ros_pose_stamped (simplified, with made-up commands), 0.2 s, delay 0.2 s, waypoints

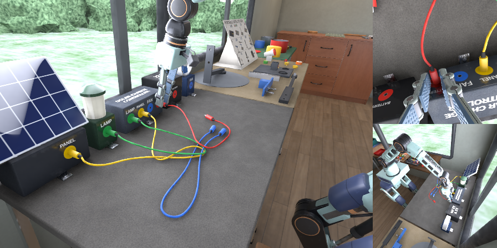R 666 17 62, 25 0 -97, 0 100 0, 21. Base. Camera 261 608 338, 42 -79 -46, -87 -48 3
pose: {position: {x: 0.6659, y: 0.0168, z: 0.0615}, orientation: {x: -0.001, y: 0.992, z: -0.002, w: 0.124}}
gripper: {position: 0.0205}
base: {forward: 0.0000, left: 0.0000, turn_left: 0.000}

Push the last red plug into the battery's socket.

pose: {position: {x: 0.6484, y: 0.0071, z: 0.0815}, orientation: {x: -0.001, y: 0.993, z: -0.003, w: 0.121}}
gripper: {position: 0.0284}
base: {forward: 0.0000, left: -0.0001, turn_left: 0.000}
